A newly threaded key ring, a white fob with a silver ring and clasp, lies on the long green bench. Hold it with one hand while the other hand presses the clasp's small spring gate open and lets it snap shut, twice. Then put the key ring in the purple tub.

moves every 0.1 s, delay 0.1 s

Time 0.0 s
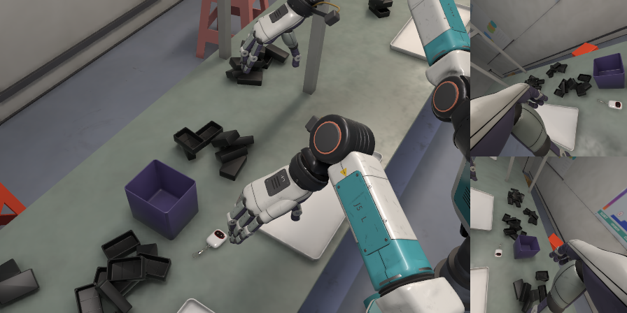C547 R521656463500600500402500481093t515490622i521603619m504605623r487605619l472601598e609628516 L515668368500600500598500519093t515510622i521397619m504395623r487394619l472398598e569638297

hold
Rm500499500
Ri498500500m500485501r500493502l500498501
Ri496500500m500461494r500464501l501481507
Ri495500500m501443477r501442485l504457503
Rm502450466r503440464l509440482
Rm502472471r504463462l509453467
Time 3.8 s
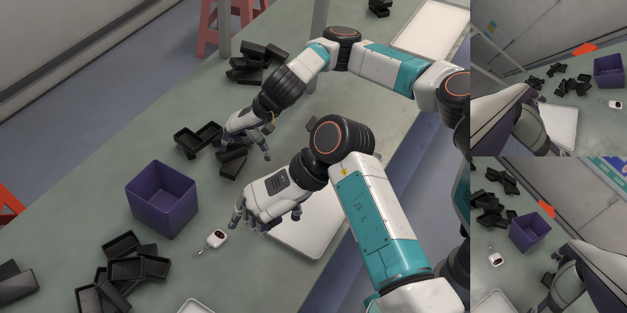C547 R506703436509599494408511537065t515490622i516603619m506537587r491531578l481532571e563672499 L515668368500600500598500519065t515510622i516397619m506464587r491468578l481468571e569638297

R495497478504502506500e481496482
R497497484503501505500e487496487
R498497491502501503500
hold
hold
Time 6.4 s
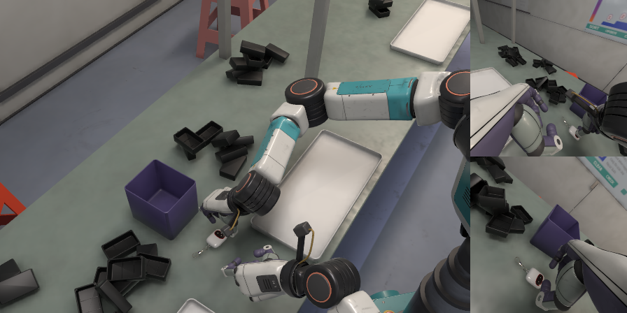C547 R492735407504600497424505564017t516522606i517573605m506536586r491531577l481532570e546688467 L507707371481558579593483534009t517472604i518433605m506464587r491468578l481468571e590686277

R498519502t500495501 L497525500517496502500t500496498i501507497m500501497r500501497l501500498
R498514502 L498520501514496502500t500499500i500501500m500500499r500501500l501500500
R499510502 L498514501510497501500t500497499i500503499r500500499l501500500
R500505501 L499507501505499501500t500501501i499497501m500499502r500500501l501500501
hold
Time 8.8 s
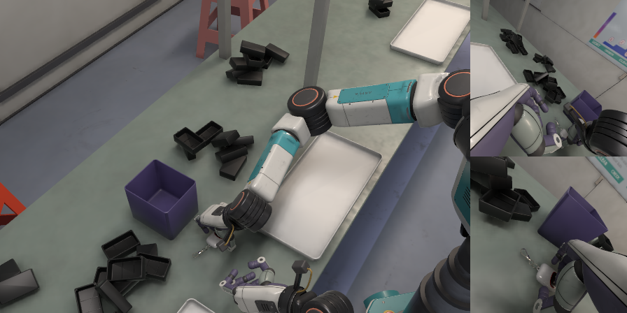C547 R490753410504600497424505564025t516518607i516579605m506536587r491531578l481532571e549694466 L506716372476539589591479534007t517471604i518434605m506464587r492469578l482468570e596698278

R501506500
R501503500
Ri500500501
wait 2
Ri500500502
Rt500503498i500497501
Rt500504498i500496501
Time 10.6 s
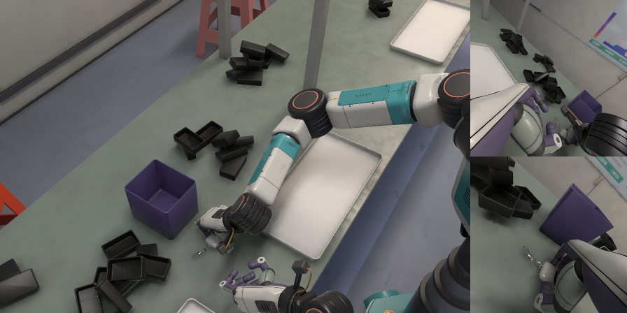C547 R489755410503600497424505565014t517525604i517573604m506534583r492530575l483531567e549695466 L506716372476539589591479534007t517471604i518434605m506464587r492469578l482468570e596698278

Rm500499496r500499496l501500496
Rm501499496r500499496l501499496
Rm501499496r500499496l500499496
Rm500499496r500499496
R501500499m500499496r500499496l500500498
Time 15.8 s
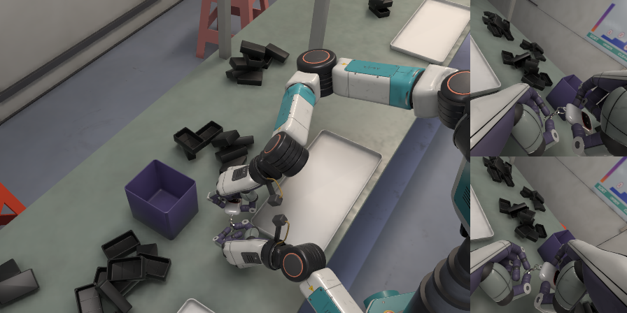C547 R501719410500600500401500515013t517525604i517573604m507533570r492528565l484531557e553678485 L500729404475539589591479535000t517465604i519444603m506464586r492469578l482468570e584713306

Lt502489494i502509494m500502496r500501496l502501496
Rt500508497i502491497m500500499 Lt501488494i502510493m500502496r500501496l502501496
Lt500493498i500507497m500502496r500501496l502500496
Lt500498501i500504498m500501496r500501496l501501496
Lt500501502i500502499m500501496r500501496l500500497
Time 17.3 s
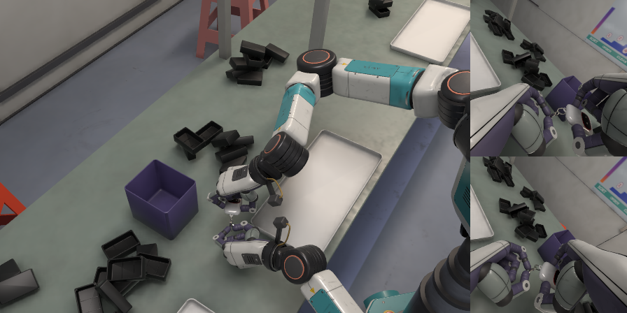C547 R501719410500600500401500515013t517525604i518572604m507533570r492528565l484531557e553678485 L499728404474535590591478534000t517461602i520443604m506468577r492471570l483469561e585715306

L500500500502499501500t499511502i498491501m500498504r500499503l500500504
Lt500512501i498488501m500497507l500500505
Lt501507501i499493501m500497507r499499503l500500503
Lt501501501i499498500m500499503r499499503l500499502
L501499500t501498501m500499503r500499503l500499502
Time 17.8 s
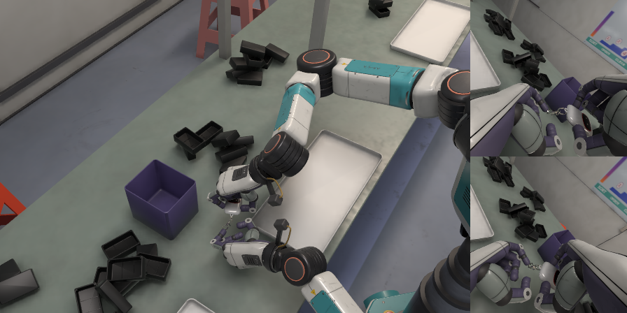C547 R501719410500600500401500515013t517525604i518572604m507533570r492528565l484531557e553678485 L499728404473533591591479535009t517473604i518432605m506465584r491469574l483469565e586716306

Lt500498500r500499503l500499502
Li500501500l500499502
Ll500499504
Lr500500501
Ll500500502
Ll500500501
Ll500500501
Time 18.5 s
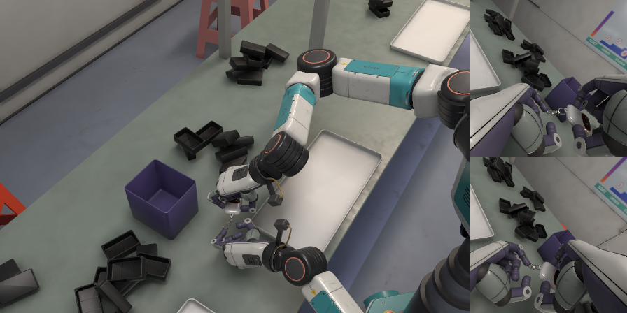C547 R501719410500600500401500515013t517525604i518572604m507533570r492528565l484531557e553678485 L499728404473533591591479535007t517471604i518433605m507464586r491468579l482468570e586716306

hold
hold
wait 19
Rt501508498
hold
hold
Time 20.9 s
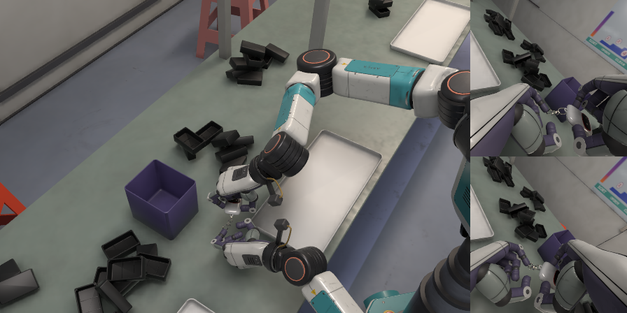C547 R501719410500600500401500515013t517525604i518572604m507533570r492528565l484531557e553678485 L499728404473533591591479535007t517471604i518433605m507464586r491468579l482468570e586716306

hold
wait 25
L500499499
L500499497
L500499496
L499499495
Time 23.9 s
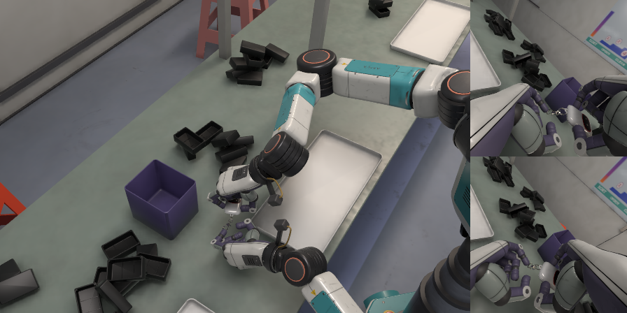C547 R501719410500600500401500515013t517525605i518572604m507533570r492528565l484531557e553678485 L499728403473533591591479535007t517471604i518433605m507464586r491468579l482468570e586716305

L499499496
L500499497
hold
L500499499
hold
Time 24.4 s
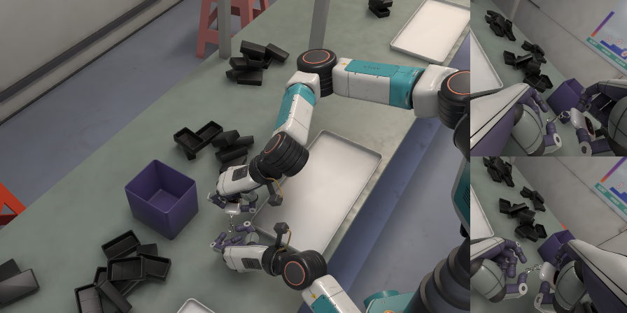C547 R501719410500600500401500515013t517525605i518572604m507533570r492528565l484531557e553678485 L499728402473533591591479535007t517471604i518433605m507464586r491468579l482468570e586715304

hold
hold
hold
hold
hold
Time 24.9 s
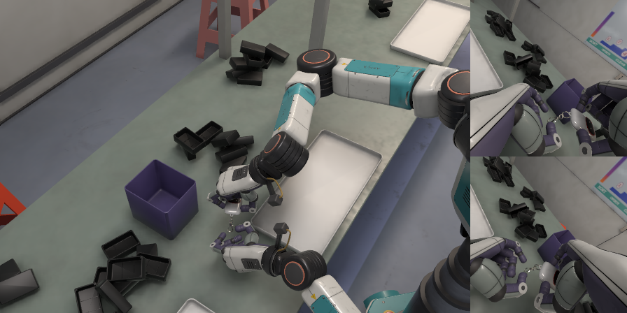C547 R501719410500600500401500515013t517525605i518572604m507533570r492528565l484531557e553678485 L499728402473533591591479535007t517471604i518433605m507464586r491468579l482468570e586715304

hold
L501500502
L501500503
L501500504
L501500504
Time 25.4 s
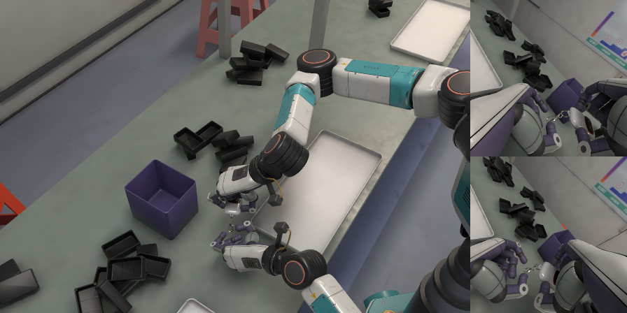C547 R501719410500600500401500515013t517525605i518572604m507533570r492528565l484531557e553678485 L499728402473533591591479535007t517471604i518433605m507464586r491468579l482468570e586715305

L502500504
L501500503
L501500502
hold
hold
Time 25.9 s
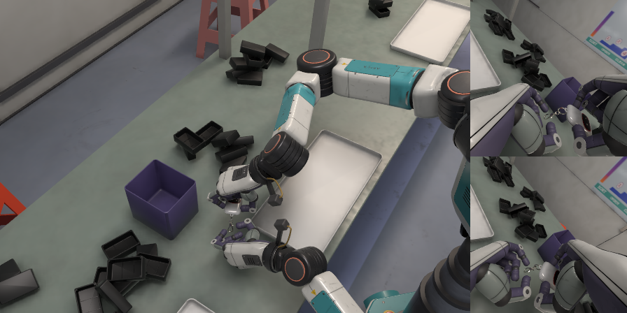C547 R501719410500600500401500515013t517525605i518572604m507533570r492528565l484531557e553678485 L499728404473533591591479535007t517471604i518433605m507464586r491468579l482468570e586716306

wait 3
L501499500
hold
hold
L500499500
hold
Lt500499500i500502499
Lt500495500i501505499
L500500500498501499500
L500500500497501499500i500504499
L500499500497501499500i500504499
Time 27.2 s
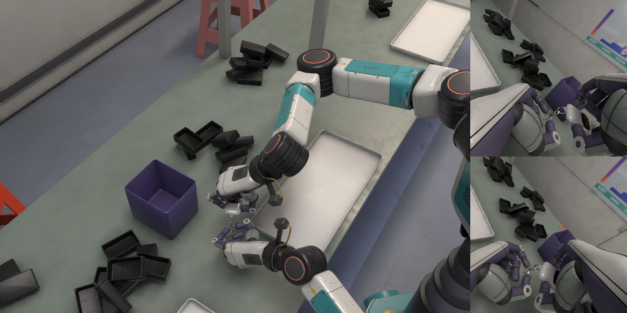C547 R501719410500600500401500515013t517525605i518572604m507533570r492528565l484531557e553678485 L499728404474535590591479534000t517466604i518438604m507464586r491468579l482468570e585715306

L501499500498501499500t500499500i500504499
L501499500498500499500t500498500i500504499
L501500500t500497500i500504499
L500500501t500496500i500504499
L500501501t501497498r500500499
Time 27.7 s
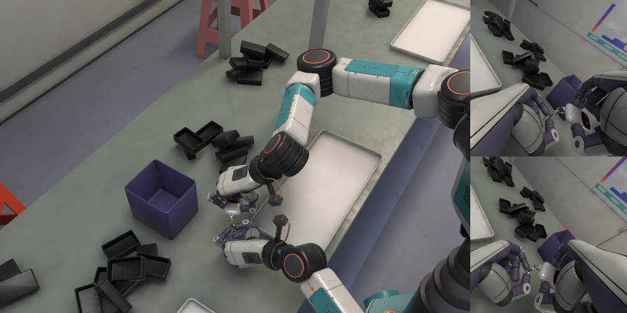C547 R501719410500600500401500515013t517525605i518572604m507533570r492528565l484531557e553678485 L500728404475538589591478535000t517464604i519443603m507464586r491468579l482468570e584714306

Lt502490493i502509494m500501497r500501496l501500498
Lt503483488i504515489m500502496l501501496
Lt502482488i504516488m500502496r500501496
Lt501487494i503513491m500502496r500501496l501501496
Lt501489496i502511493m500502496r500501496l501501496
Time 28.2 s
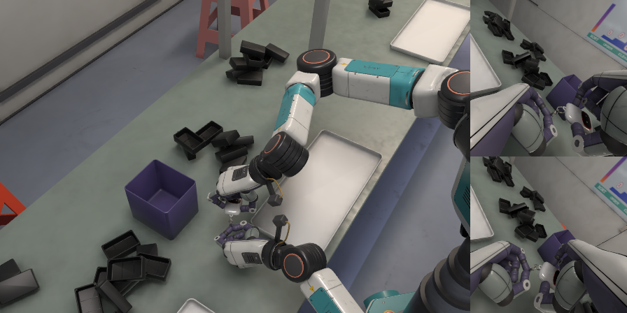C547 R501719410500600500401500515013t518525605i518572604m507533570r492528565l484531557e553678485 L500729404475538589591478535000t518458601i520447602m507466582r492470574l483469565e584714306

L500500501t501493498i502508495m500501496r500501496l501500496
Lt500498500i501505496m500501496r500501496l501500496
Lt500501501i501503497m500501496r500501496
Li501502498m500500498l500500499
L501499500i500501499m500500501r500500501l500500501
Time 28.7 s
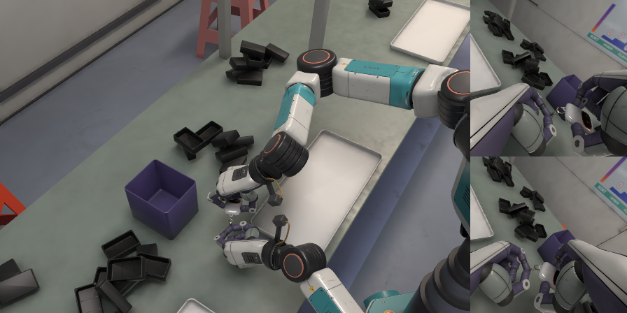C547 R501719410500600500401500515013t518525605i518572604m507533570r492528565l484531557e553678485 L500729404475538589591478535000t518458601i520446603m507468576r492471569l483469560e584714306

L501499499501500501500t500499500i500501500m500499502l500500502
L500498499502500501500t500500501i499500500
L500499499t501501500m500500501
L500499499502499500500t501501500i500500499
L500500500502499501500t501503500i500499499
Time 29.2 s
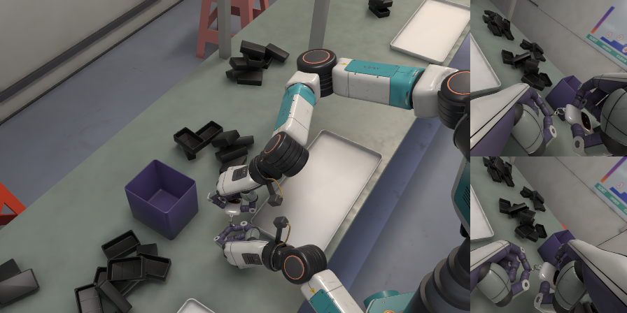C547 R501719410500600500401500515013t518525605i518572604m507533570r492528565l484531557e553678485 L500728404475536590591478534000t517460602i519444605m507467578r492471571l483469561e585715306

L500500500502500501500t500507502i499493500m500499503r500499502l500500502
L500499500502500501500t500513502i498489500m500498504r500499503
Lt500514503i498489501m500497505r500499503l500500502
Lt500506502i499495501m499498504r500499503l500500502
Lt500499500r499499504l499498507
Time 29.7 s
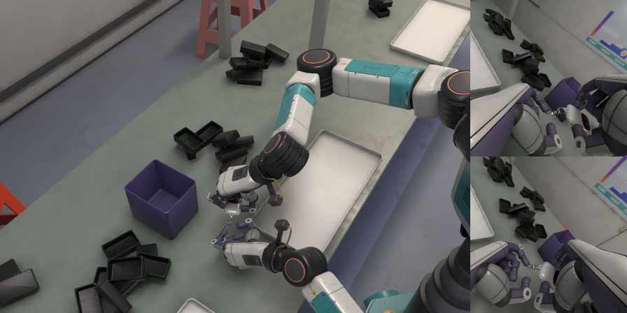C547 R501719410500600500401500515013t518525605i518572604m507533570r492528565l484531557e553678485 L500728404474533591591478534011t517474605i518432605m507465583r492470575l483469564e587716306

Li500501500m500499503
hold
Li500501500
hold
Ll500500501
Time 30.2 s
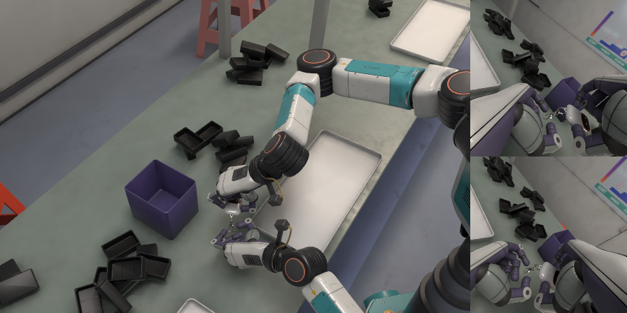C547 R501719410500600500401500515013t518525605i518572604m507533570r492528565l484531557e553678485 L500728404474533591591478534008t517471604i518433605m507464586r491469578l482468570e587716306

hold
hold
hold
hold
L500498494e499495494
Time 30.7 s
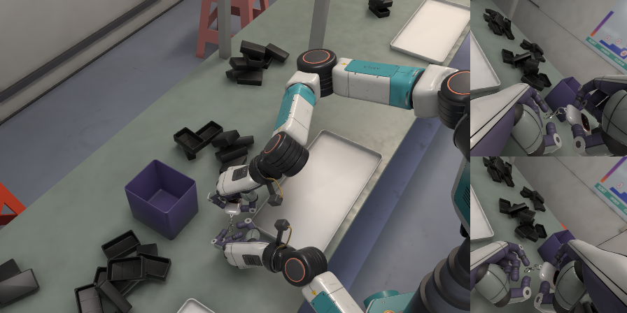C547 R501719410500600500401500515013t518525605i518572604m507533570r492528565l484531557e553678485 L500728404474533591591478534007t517471604i518433605m507464586r491469578l482468570e587716306

R499498500 L499496488e500493488
R493493503499502499500 L500494480e503492482
R486487506499504498500 L503492474e507490477
R478479510499505497500 L508489468e511488471
R472474512498506496500 L513488466e515487468
